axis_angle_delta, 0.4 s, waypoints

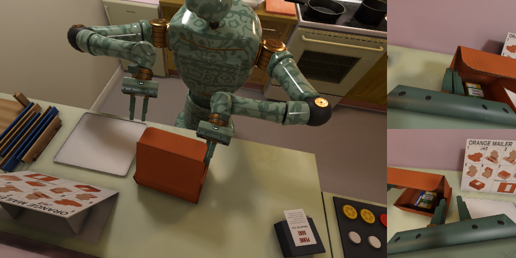R 595 -146 203, 82 16 -55, 31 -93 19, 26. L 655 104 148, 95 -3 -31, -3 -100 0, 2. Base. Camera 929 124 711, -56 -13 -82, -28 96 4

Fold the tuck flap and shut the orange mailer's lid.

right position: 0.9 0.8 3.7; rotation: -0.50 0.42 0.76 17.3
left position: 0.0 0.0 0.0; rotation: -0.23 0.12 0.97 0.5; gripper: 0.0
base: 0.0 0.0 -0.1
